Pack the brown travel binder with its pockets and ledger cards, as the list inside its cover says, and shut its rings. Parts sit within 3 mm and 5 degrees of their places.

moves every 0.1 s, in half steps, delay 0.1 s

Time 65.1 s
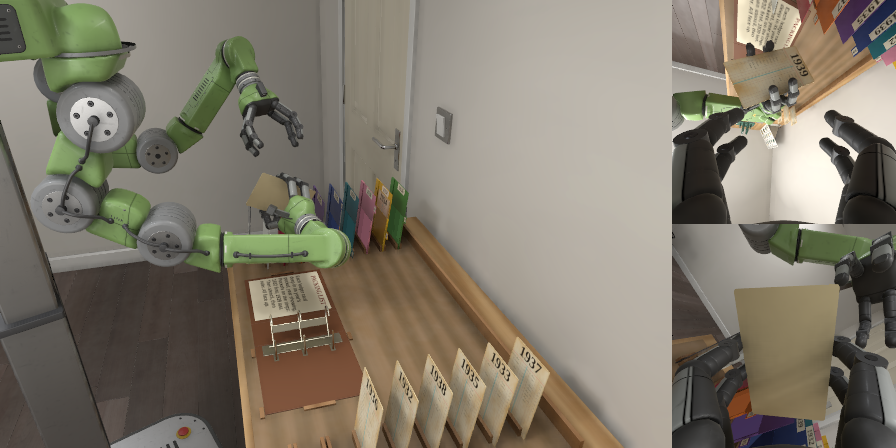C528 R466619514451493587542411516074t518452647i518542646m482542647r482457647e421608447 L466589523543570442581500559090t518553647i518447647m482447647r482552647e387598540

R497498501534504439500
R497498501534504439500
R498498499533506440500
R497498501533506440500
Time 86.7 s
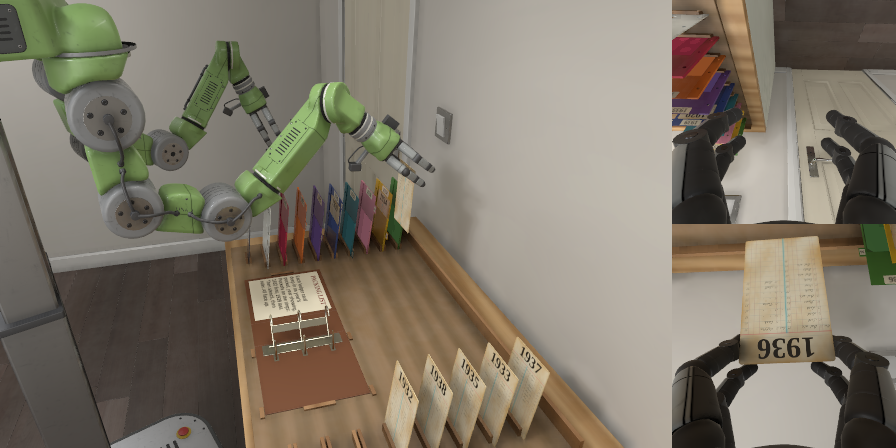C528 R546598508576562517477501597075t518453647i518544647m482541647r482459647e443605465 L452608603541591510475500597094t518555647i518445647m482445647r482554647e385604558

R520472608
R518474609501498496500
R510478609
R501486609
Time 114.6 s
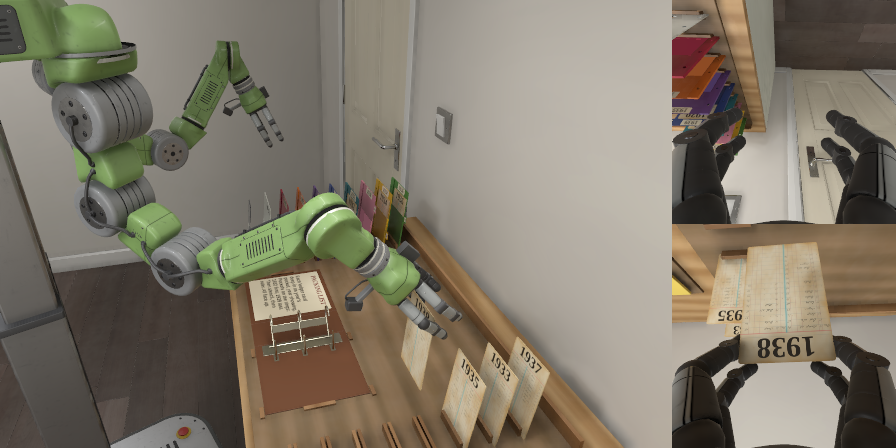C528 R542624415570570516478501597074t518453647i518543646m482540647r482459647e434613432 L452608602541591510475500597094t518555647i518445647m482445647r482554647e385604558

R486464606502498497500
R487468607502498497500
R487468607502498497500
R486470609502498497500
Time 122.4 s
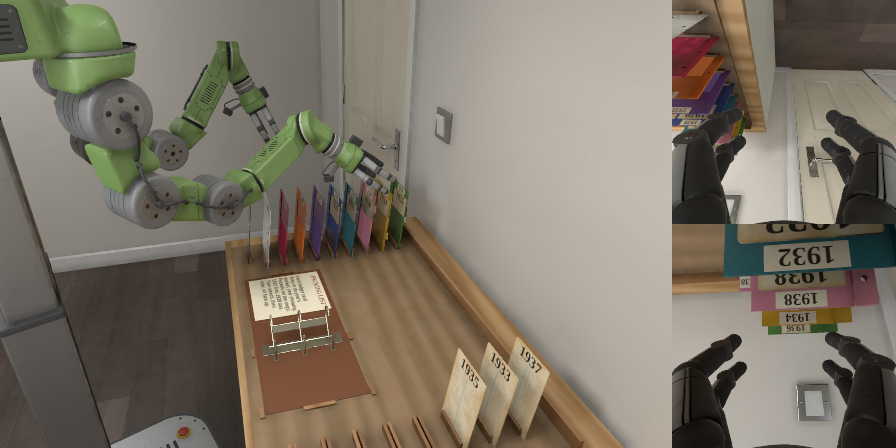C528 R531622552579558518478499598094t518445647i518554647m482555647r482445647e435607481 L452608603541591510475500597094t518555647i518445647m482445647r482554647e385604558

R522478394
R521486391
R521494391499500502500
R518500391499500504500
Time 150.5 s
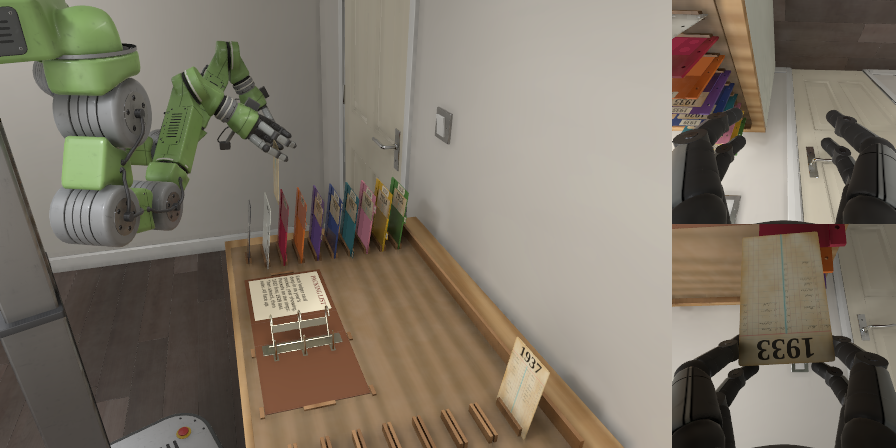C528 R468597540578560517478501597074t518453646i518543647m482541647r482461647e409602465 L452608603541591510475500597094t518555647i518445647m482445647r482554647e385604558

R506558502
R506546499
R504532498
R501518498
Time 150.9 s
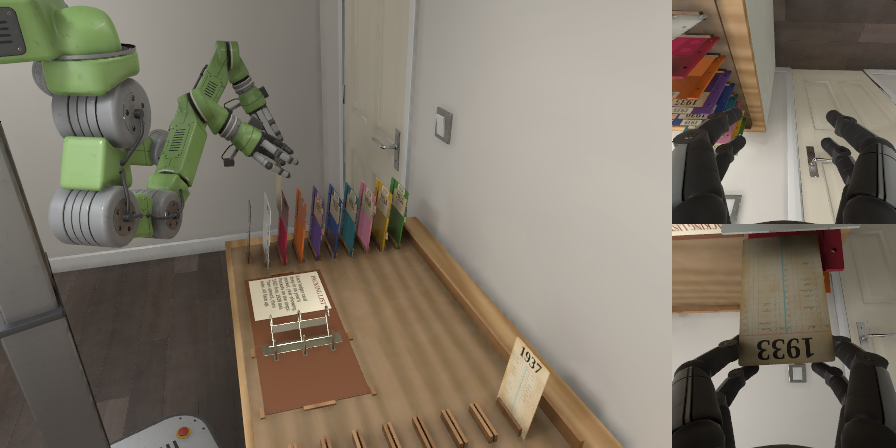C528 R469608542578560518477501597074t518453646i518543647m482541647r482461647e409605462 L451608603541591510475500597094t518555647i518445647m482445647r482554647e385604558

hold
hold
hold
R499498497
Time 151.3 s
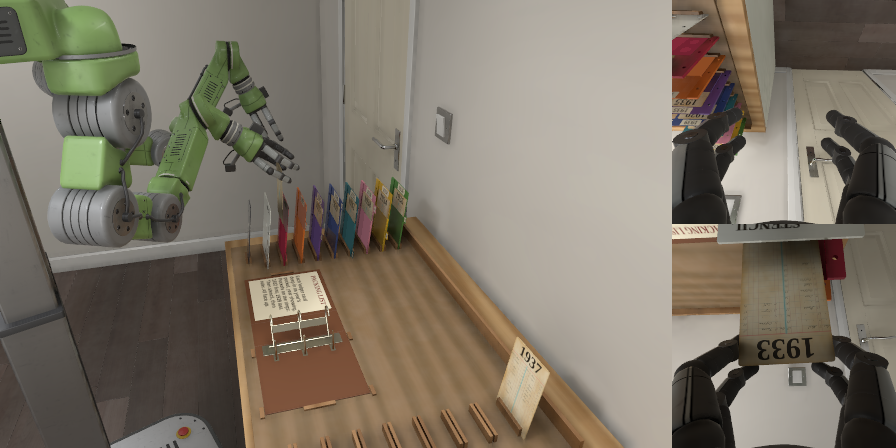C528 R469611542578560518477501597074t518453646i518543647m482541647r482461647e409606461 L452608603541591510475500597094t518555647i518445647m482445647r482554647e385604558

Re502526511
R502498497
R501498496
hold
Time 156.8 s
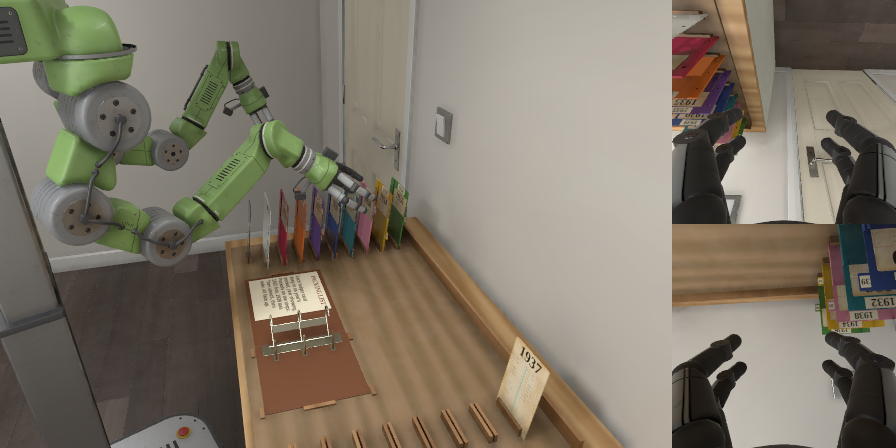C528 R517618514579559519478498597093t518445647i518554647m482555647r482445647e415612453 L452608603541591510475500597094t518555647i518445647m482445647r482554647e385604558

R567504423501500503500
R558506409
R552504402499500502500
R544504400498500503500
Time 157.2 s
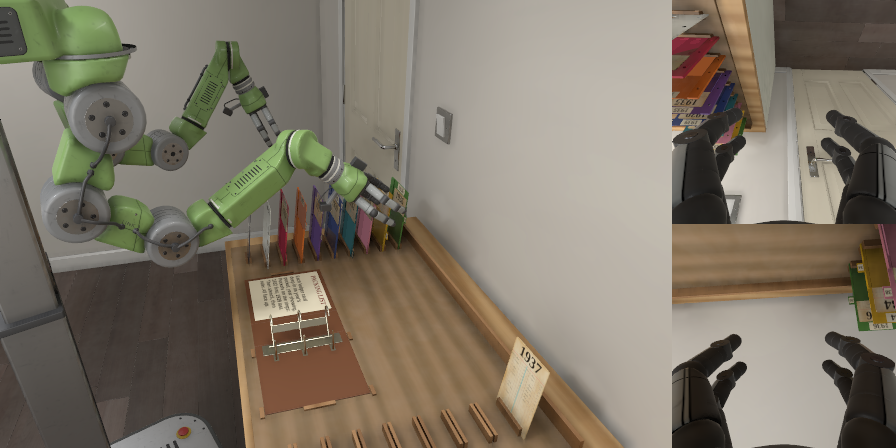C528 R531619498577560520477497597093t518445647i518554647m482555647r482445647e419612452 L452608603541591510475500597094t518555647i518445647m482445647r482554647e385604558

R538504398498500503500
R535506396498500503500
R538506398498502503500
R548506402498502503500
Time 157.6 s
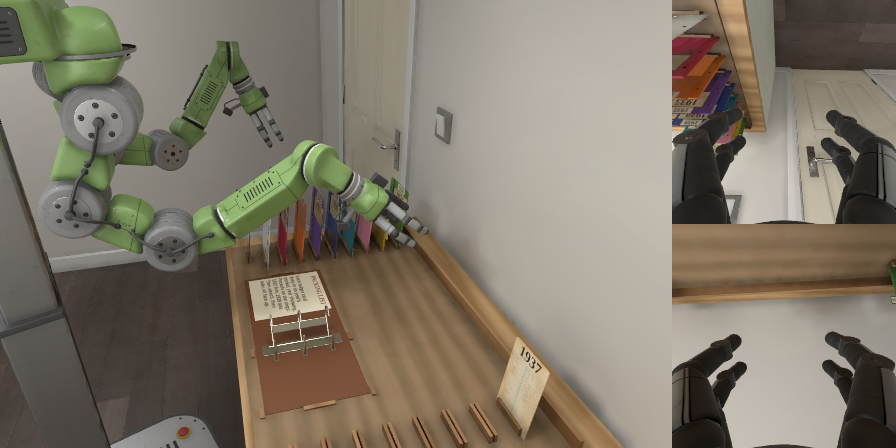C528 R539621477576562519477498597094t518445647i518554647m482555647r482445647e422612449 L452608603541591510475500597094t518555647i518445647m482445647r482554647e385604558

R556506407498500503500
R564506410498500503500
R569506414498500503500
R570506415498502503500
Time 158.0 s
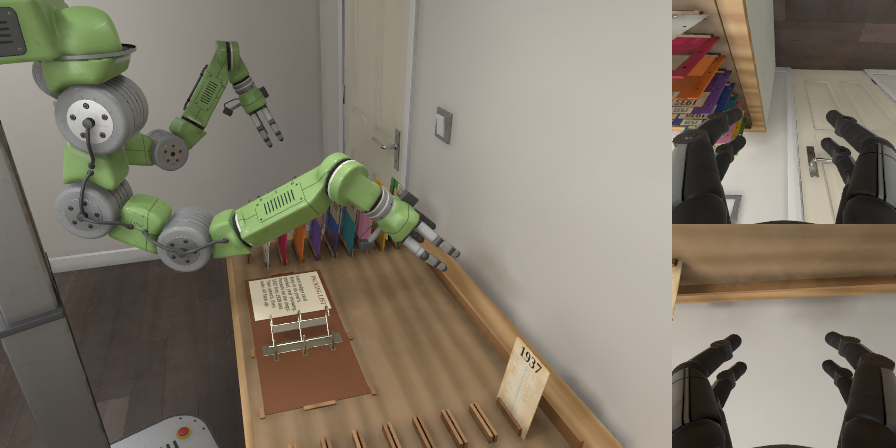C528 R552622457574565519477499597094t518445647i518554647m482555647r482445647e431610445 L452608603541591510475500597094t518555647i518445647m482445647r482554647e385604558

R570506415498502503500
R569506414498502503500
R569506414498500503500
R567506415498500503500
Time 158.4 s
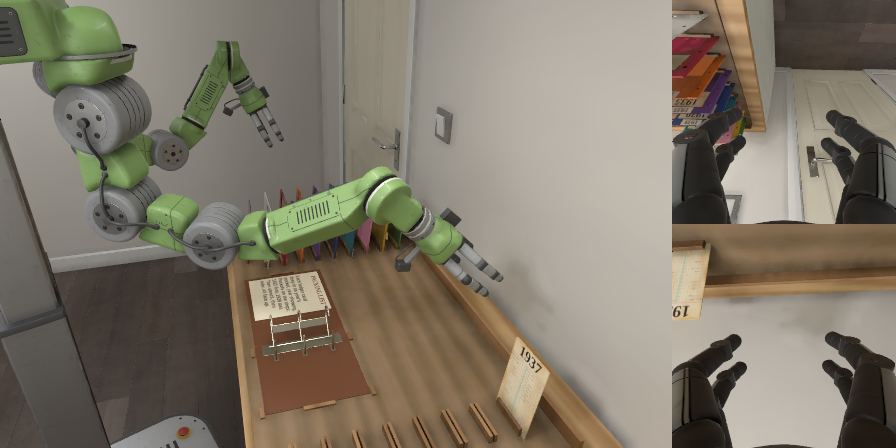C528 R567624439572567518477499597094t518445647i518554647m482555647r482445647e446605439 L452608602541591510475500597094t518555647i518445647m482445647r482554647e385604558

R566506414498502503500
R558512411498502503500
R546516408
R534520407
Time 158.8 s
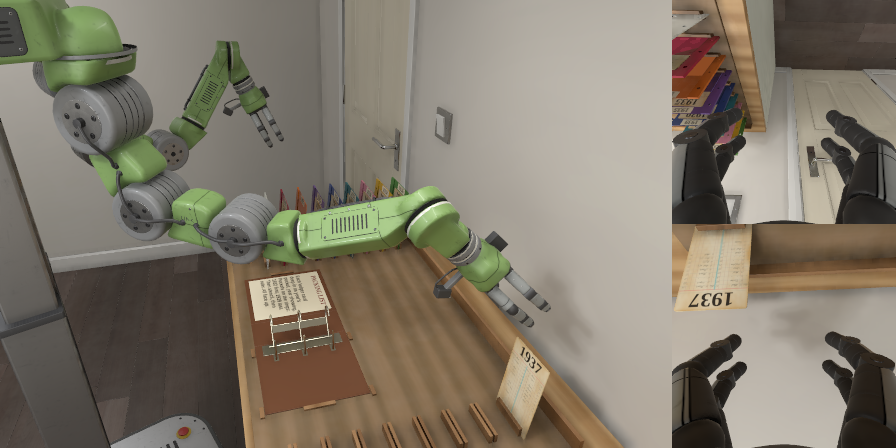C528 R580627421570569517477499597094t518445647i518554647m482555647r482445647e461596431 L452608602541591510475500597094t518555647i518445647m482445647r482554647e385604558

R524522412
R516520426
R509512451
R504506473
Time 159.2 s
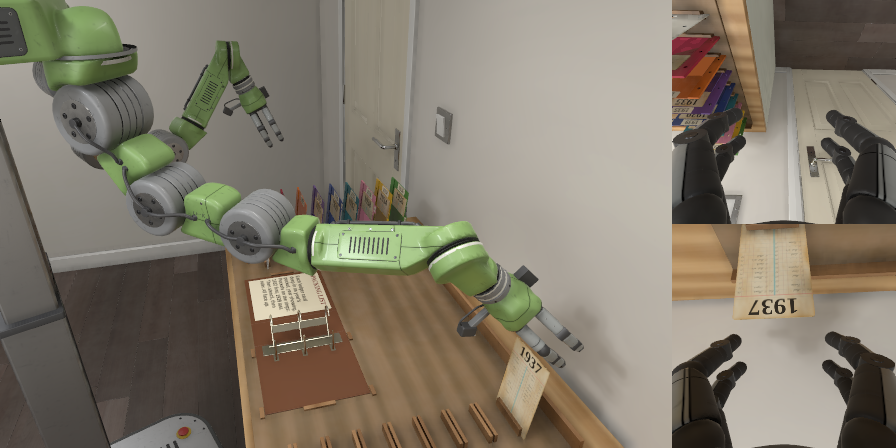C528 R586631403570569517477499597094t518445647i518554647m482555647r482445647e469590421 L452608602541591510475500597094t518555647i518445647m482445647r482554647e385604558

hold
R497498501
hold
hold
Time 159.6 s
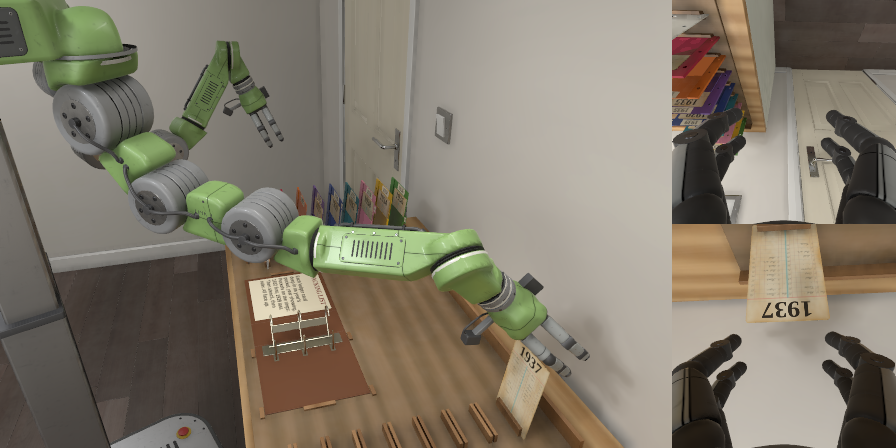C528 R586632401570569517477500597094t518445647i518554647m482555647r482445647e470588419 L452608602541591510475500597094t518555647i518445647m482445647r482554647e385604558

R497498501
Rt500502500i500499500m500498500r500502500
R496504502t500503500i500498500m500497500r500503500
R495512504499500502500
R494522505t500501500i500499500m500499500
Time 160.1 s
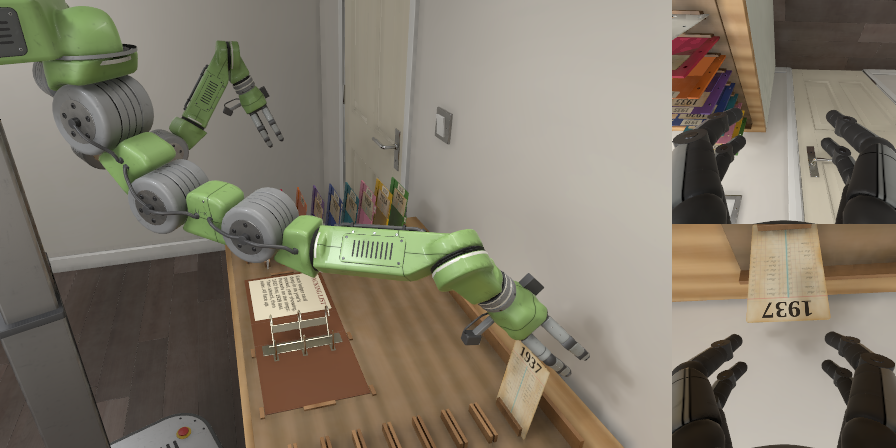C528 R587632401570569517477500597091t518446646i518554647m482553647r482447647e470589419 L452608602541591510475500597094t518555647i518445647m482445647r482554647e385604558

R494530505t500501500i500499500m500498500r500502500
R492536504t500499500m500501500r500499500
R494532501t500499500m500501500r500499500
R494524501m500501500
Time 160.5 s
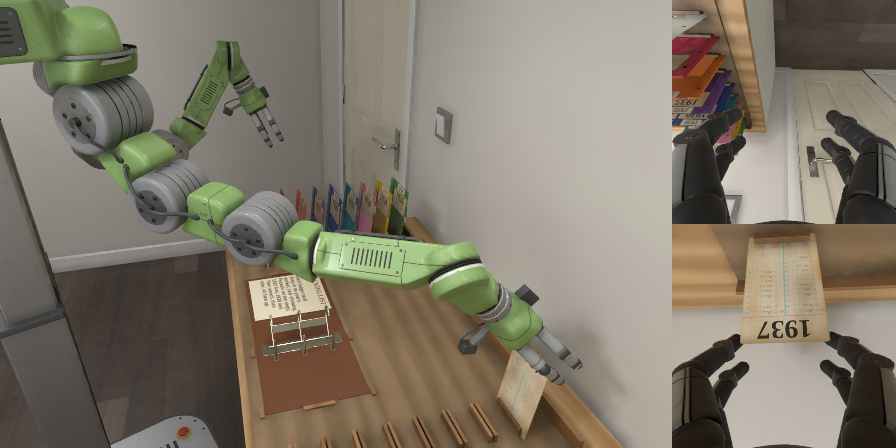C528 R586639402570570517477500597089t518447646i518553647m482552647r482448647e470591419 L452608602541591510475500597094t518555647i518445647m482445647r482554647e385604558

R494514501
hold
R496498499
hold
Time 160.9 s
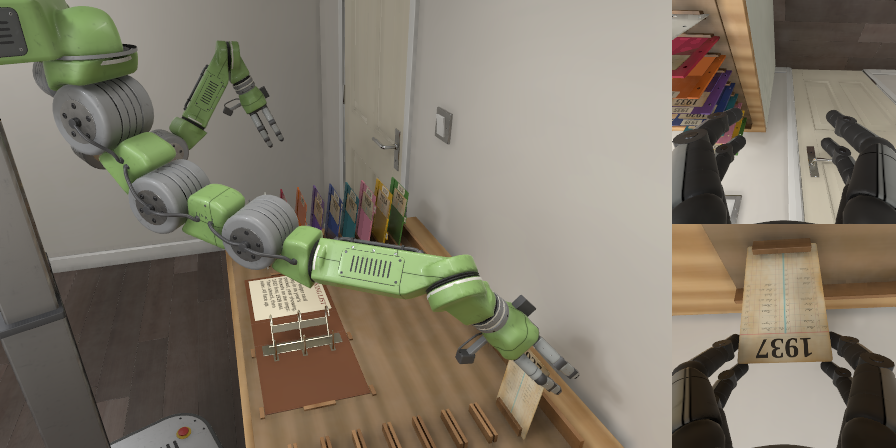C528 R586643402570570516477500597090t518447647i518553647m482553647r482448647e470592420 L452608602541591510475500597094t518555647i518445647m482445647r482554647e385604558

hold
Rt500501500
hold
R496496502
R495496504
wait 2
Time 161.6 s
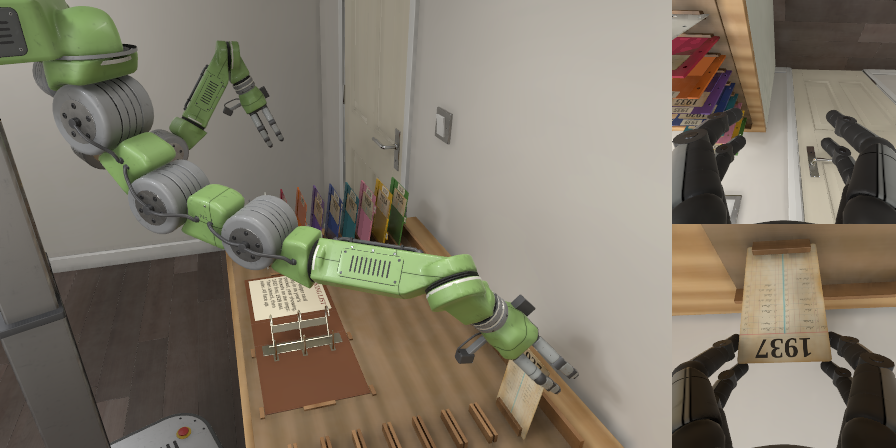C528 R585643402570570516477500597089t518447646i518553647m482553647r482448647e470592420 L452608602541591510475500597094t518555647i518445647m482445647r482554647e385604558

R496496502
hold
Rt500505500i500496500m500495500r500505500
Ri500491500m500490500r500510500
Ri500491500m500495500r500505500
Rt500502500i500496500m500495500r500505500
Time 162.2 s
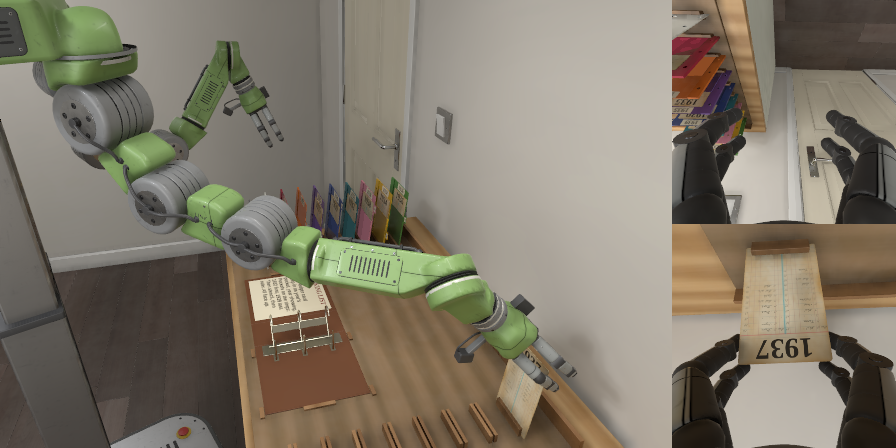C528 R585643402570570516477500597082t518451646i518549647m482548647r482452647e469592420 L452608602541591510475500597094t518555647i518445647m482445647r482554647e385604558

Ri500497500m500497500r500503500
Rt500502500
Rt500500501
Rm500498500r500502500
R497494501t500502500i500496500m500497500r500503500
R497486501
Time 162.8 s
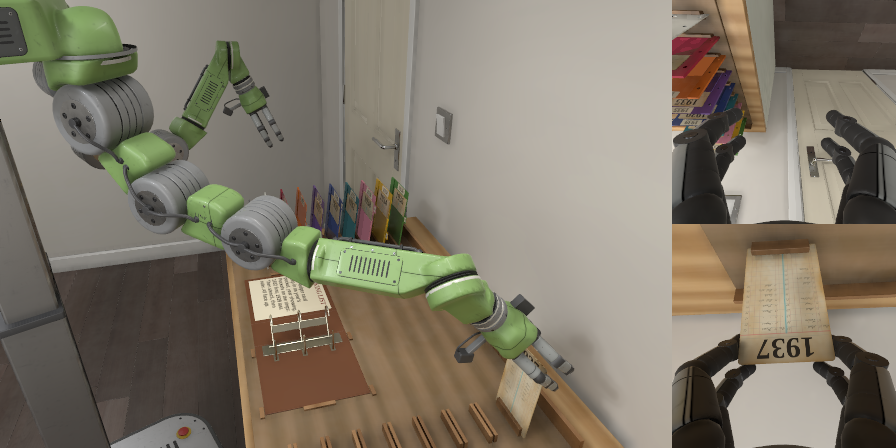C528 R585643402570570516477500597076t518452647i518544647m482543647r482457647e469592420 L452608602541591510475500597094t518555647i518445647m482445647r482554647e385604558

R497474505
R495462514
R493452532500498500500
R489444555
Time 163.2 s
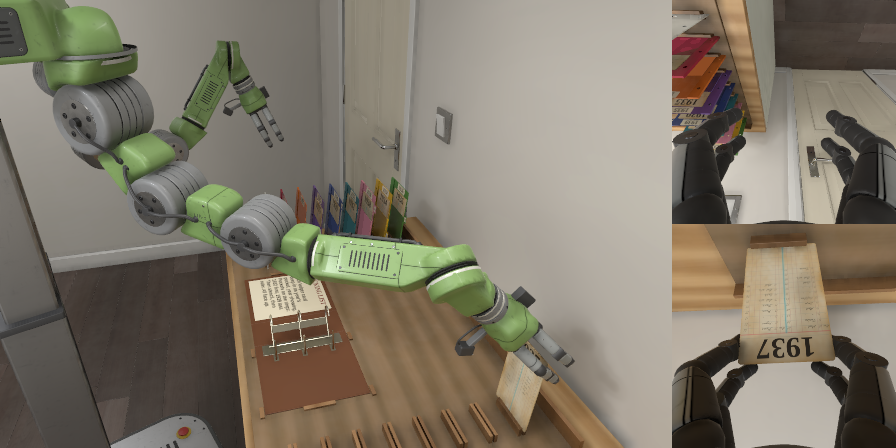C528 R585638403570570516477500597074t518453647i518543647m482541647r482459647e469592421 L452608602541591510475500597094t518555647i518445647m482445647r482554647e385604558

R481444577
R478446592
R473448596
R465452594
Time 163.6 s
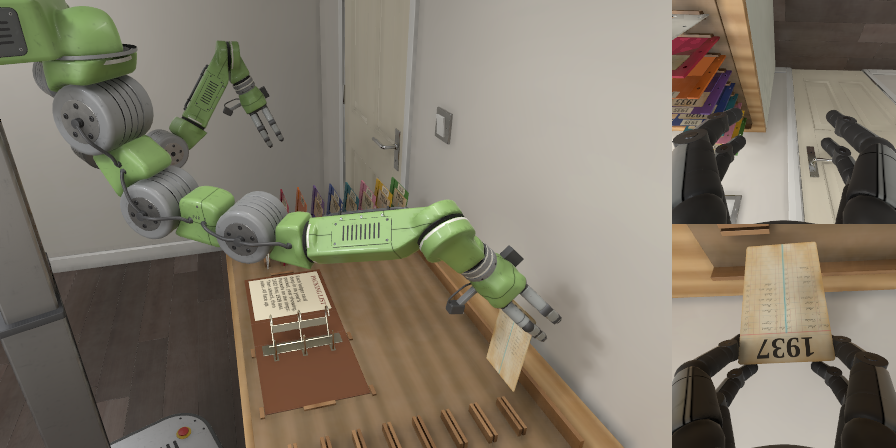C528 R583627418570570517477500597074t518453647i518543647m482541647r482460647e465594428 L452608602540591510475500597094t518555647i518445647m482445647r482554647e385604558

R451456590501500498500
R436464583
R424470579502498497500
R419472580501498496500
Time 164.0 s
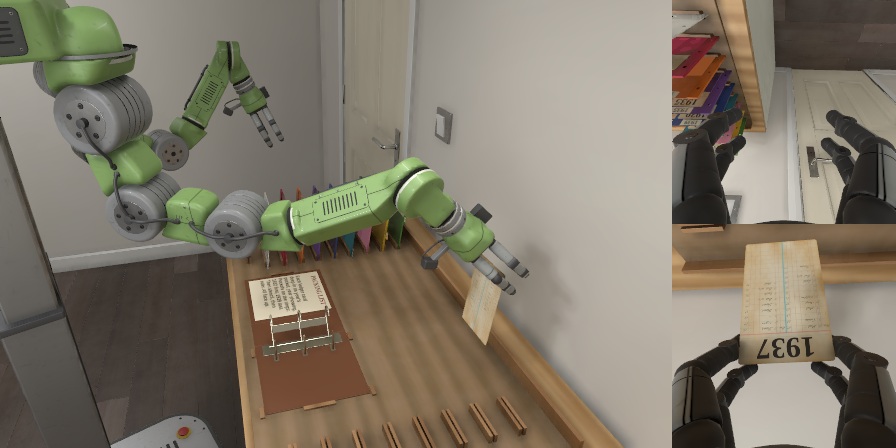C528 R573619436570569516477500597074t518453647i518543647m482541647r482460647e456598437 L452608602540591510475500597094t518555647i518445647m482445647r482554647e385604558

R417474579
R417474579501500498500
R417474576501500498500
R417474576502498497500
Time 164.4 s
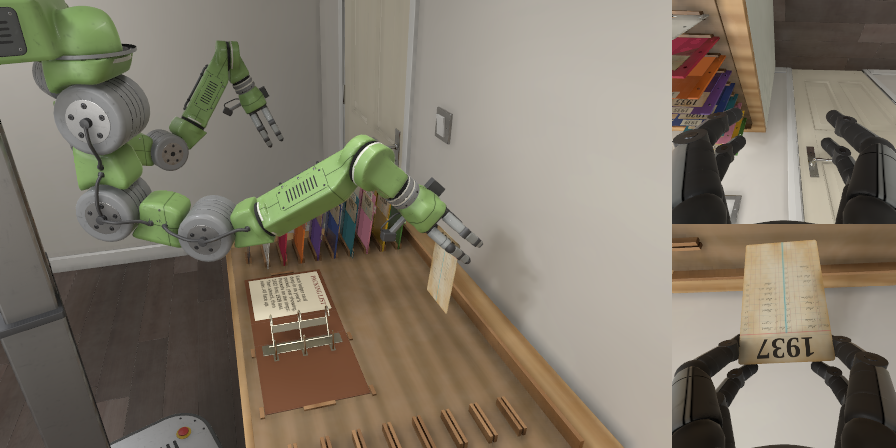C528 R557613453572567516477501597074t518453647i518543647m482541647r482460647e441603444 L452608602540591510475500597094t518555647i518445647m482445647r482554647e385604558

R418476577
R420476578501498498500
R426474583501500498500
R435474589501500498500
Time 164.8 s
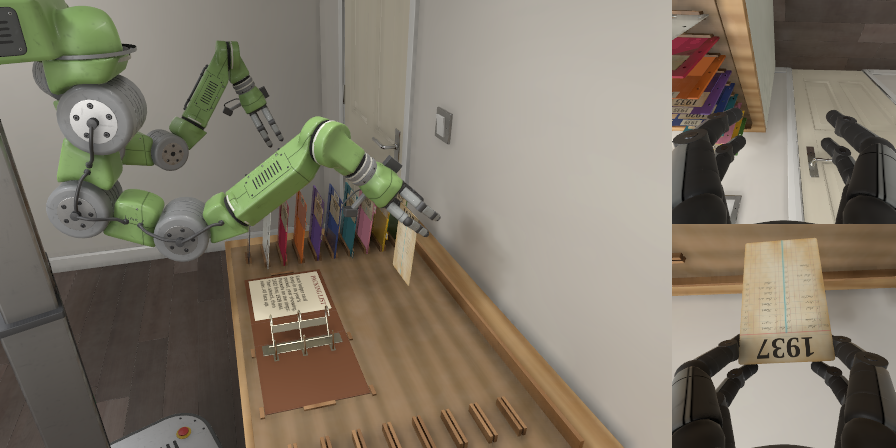C528 R540608469574565517477501597074t518453647i518543647m482541647r482460647e428605448 L452608602541591510475500597094t518555647i518445647m482445647r482554647e385604558

R446476594502498497500
R452478598
R454476599501498498500
R449476596499500497500
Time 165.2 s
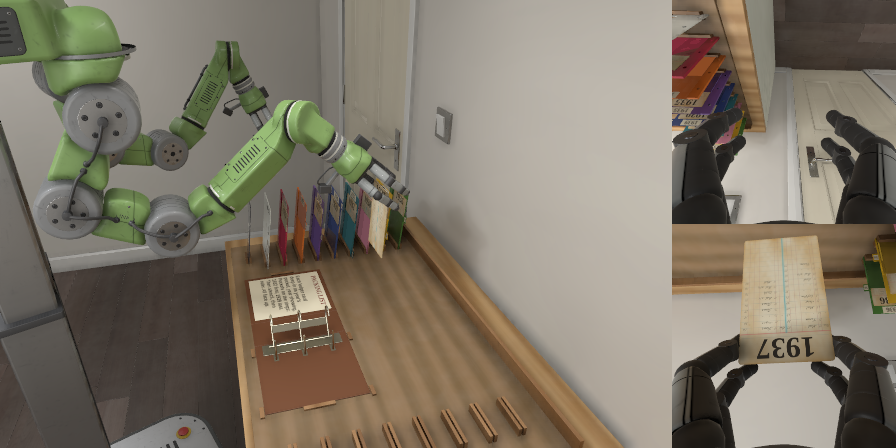C528 R528602488575564518477500597074t518453647i518543647m482541647r482460647e422605451 L452608603541591510475500597094t518555647i518445647m482445647r482554647e385604558

R441476590501500496500
R432476582
R422478568501498498500
R410480550501498498500
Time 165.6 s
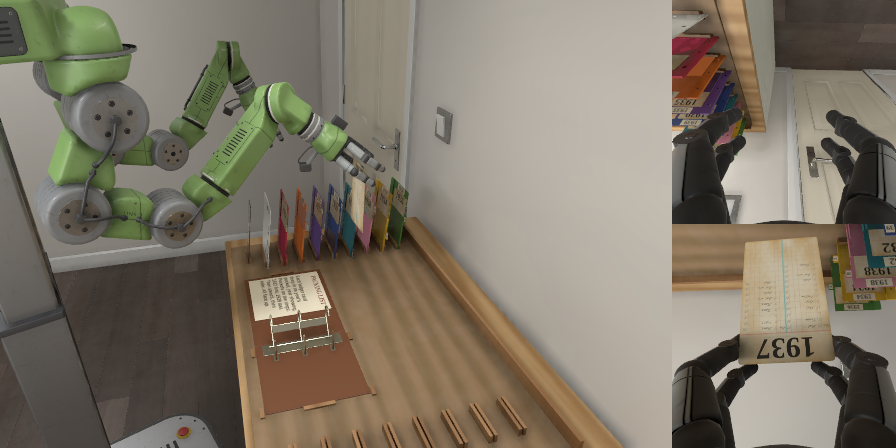C528 R517598508577562517477501597074t518453647i518543647m482541647r482460647e420604456 L452608603541591510475500597094t518555647i518445647m482445647r482554647e385604558

R400480536
R396478528501500498500
R399480531501500498500
R412486544501498498500
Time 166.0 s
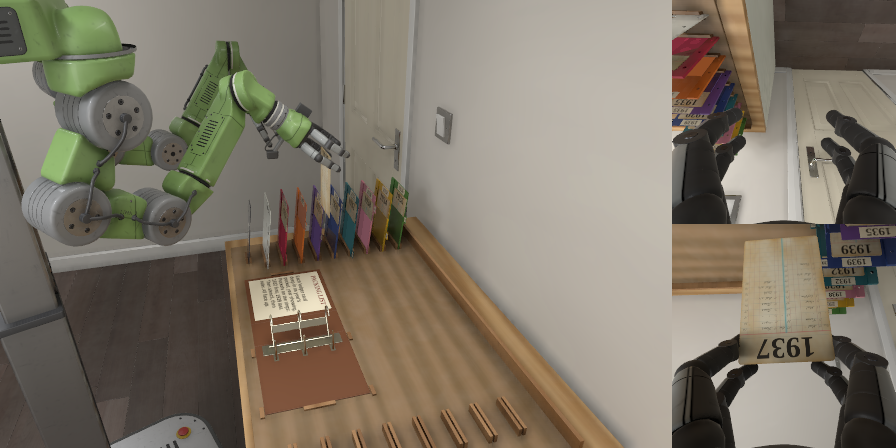C528 R497593517578560518477501597074t518453647i518543647m482541647r482460647e414603455 L452608603541591510475500597094t518555647i518445647m482445647r482554647e385604558

R432494565
R453502584500500500500
R468512590
R478526582
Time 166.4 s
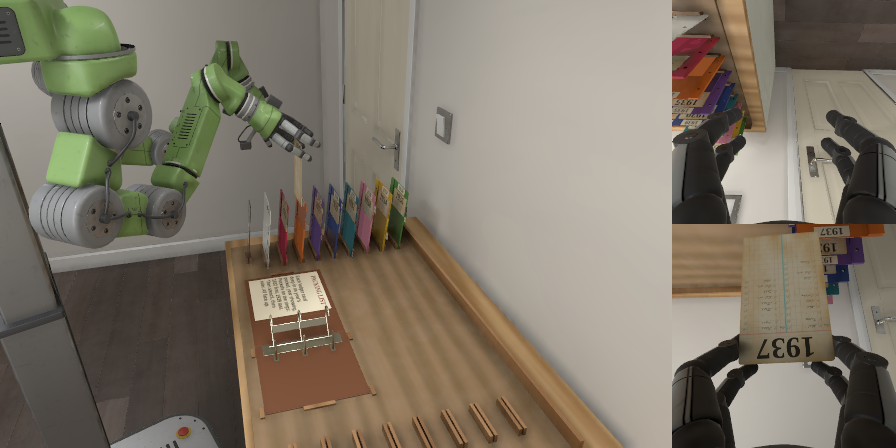C528 R482591530578559518477501597074t518453647i518543647m482541647r482460647e412601461 L451608602541591510475500597094t518555647i518445647m482445647r482554647e385604558

R485540560
R494554534
R500558514
R503558502
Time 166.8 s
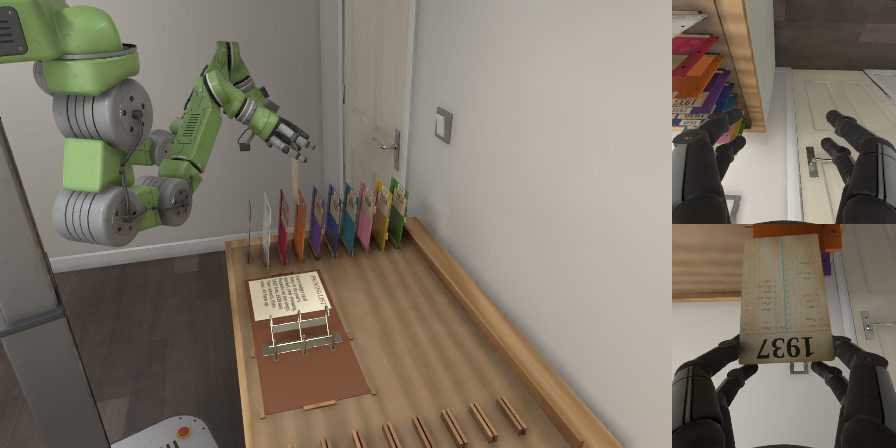C528 R479600544578559518477501597074t518453647i518543647m482541647r482460647e412601468 L452608603541591510475500597094t518555647i518445647m482445647r482554647e385604558

R507548497
R507534497
R503518499
R498508499
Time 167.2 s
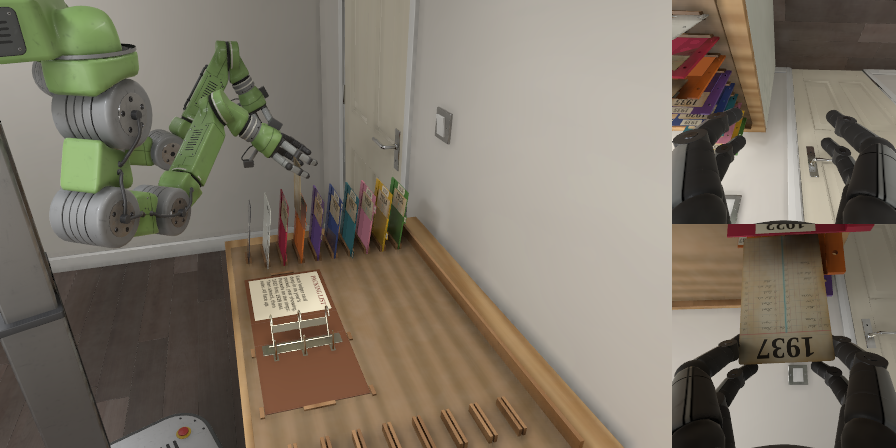C528 R480610544578559518477501597074t518453647i518543647m482541647r482460647e412605465 L452608603541591510475500597094t518555647i518445647m482445647r482554647e385604558

hold
hold
hold
hold
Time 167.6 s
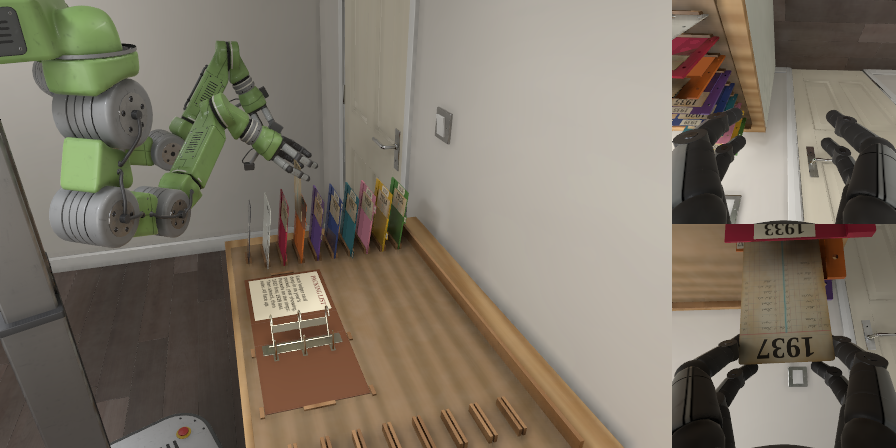C528 R480611545578559519476501597074t518453647i518543647m482541647r482460647e412605465 L451608603541591510475500597094t518555647i518445647m482445647r482554647e385604558

hold
R501500496
R502500494
hold
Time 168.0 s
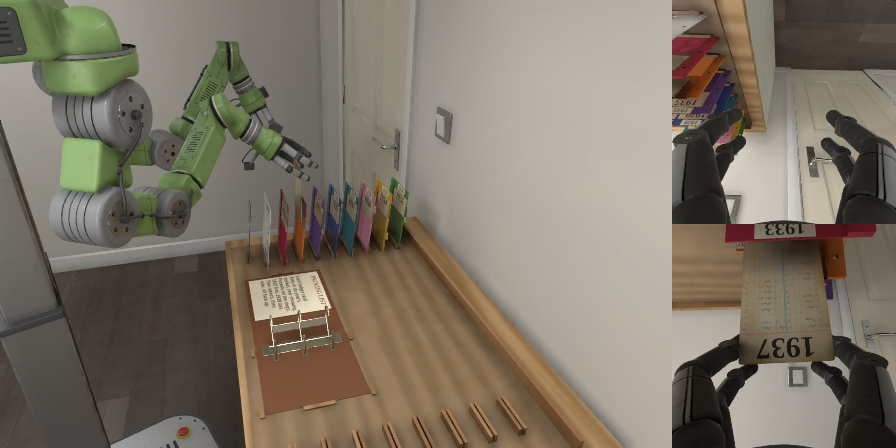C528 R481611545578559519476501597074t518453647i518543647m482541647r482460647e412605465 L452608603541591510475500597094t518555647i518445647m482445647r482554647e385604558

hold
hold
R503500499
R506502502503500499500
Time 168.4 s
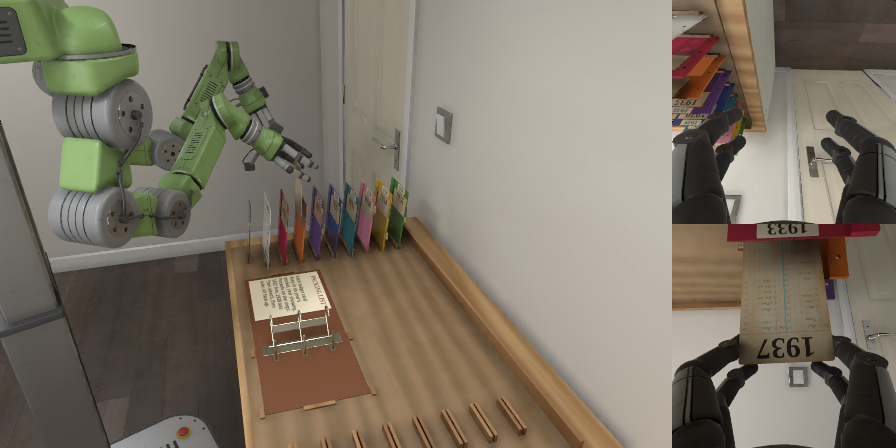C528 R481611544578559519476501597074t518453647i518543647m482541647r482460647e412605465 L452608603541591510475500597094t518555647i518445647m482445647r482554647e385604558

R509506504504502498500
R509510504505502496500
R508516503503502495500
R506522502
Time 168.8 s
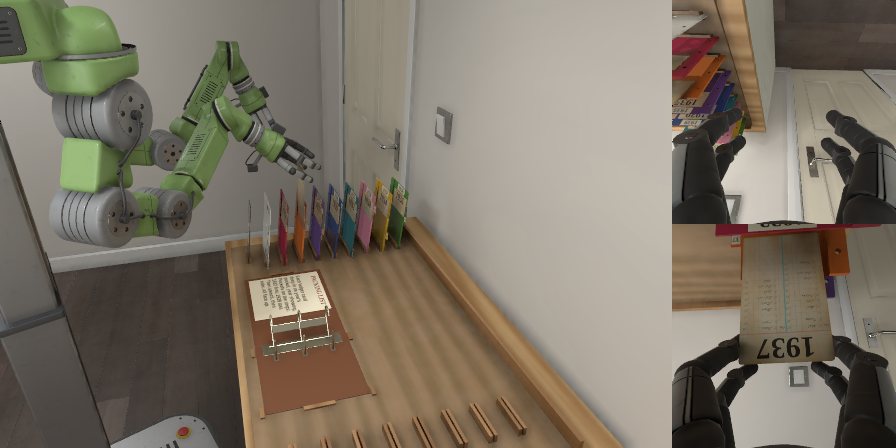C528 R483612545579558519477499597074t518453647i518543647m482541647r482460647e412606465 L452608603541591510475500597094t518555647i518445647m482445647r482554647e385604558

R502526501
R498532499
R498536499
R499538497
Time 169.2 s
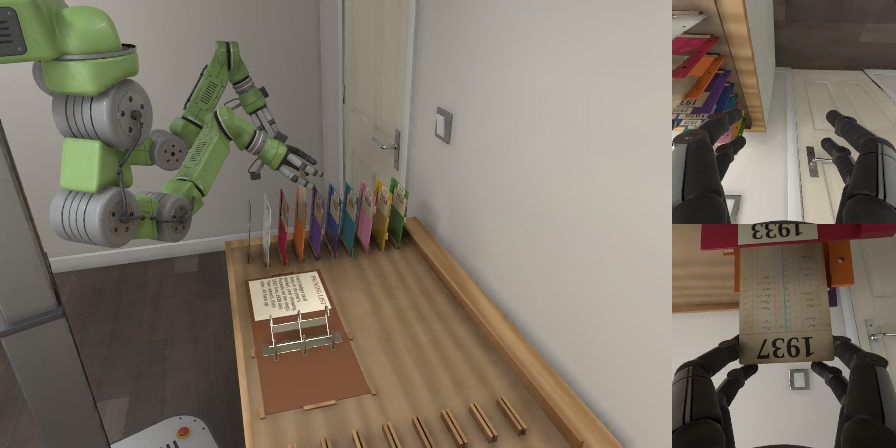C528 R483618546580557519478498597074t518453647i518543647m482541647r482460647e412608464 L452608603541591510475500597094t518555647i518445647m482445647r482554647e385604558

R499536497
R497532498
R498522496
R499512497
